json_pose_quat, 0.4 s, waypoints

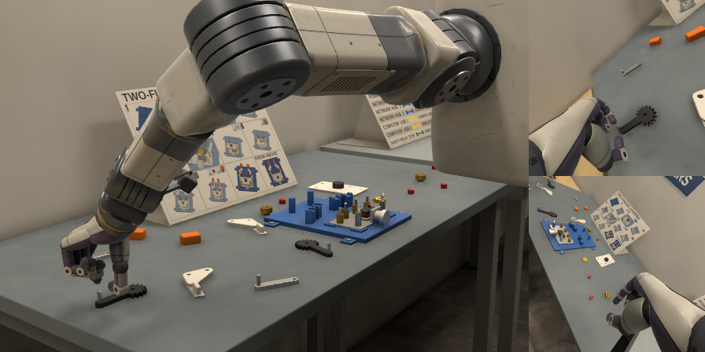R 341 -500 1036, 0 0 -100, 82 58 0, 8, tips 15 30 125, 15 64 126, 6 44 74, -10 40 66, -21 39 59. L 429 500 829, 6 0 -100, -100 -6 -6, 13, tips 17 -27 106, 17 -67 107, 7 -44 75, -10 -41 66, -21 -39 59. Base. Camera -412 1016 1233, 68 -69 -24, -72 -70 -2
{"right": {"position": [0.341, -0.500, 1.036], "rotation": [0.001, -0.461, -0.887, -0.001], "gripper": 0.008, "thumb": [0.015, 0.030, 0.125], "index": [0.015, 0.064, 0.126], "middle": [0.006, 0.044, 0.074], "ring": [-0.010, 0.040, 0.066], "little": [-0.021, 0.039, 0.059]}, "left": {"position": [0.429, 0.500, 0.829], "rotation": [0.021, -0.727, 0.686, -0.019], "gripper": 0.013, "thumb": [0.017, -0.027, 0.106], "index": [0.017, -0.067, 0.107], "middle": [0.007, -0.044, 0.075], "ring": [-0.010, -0.041, 0.066], "little": [-0.021, -0.039, 0.059]}, "base": [0.000, 0.000, 0.000]}

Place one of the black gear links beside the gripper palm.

{"right": {"gripper": 0.010}, "left": {"position": [0.444, 0.474, 0.811], "gripper": 0.014, "thumb": [0.017, -0.027, 0.107], "little": [-0.022, -0.039, 0.059]}}
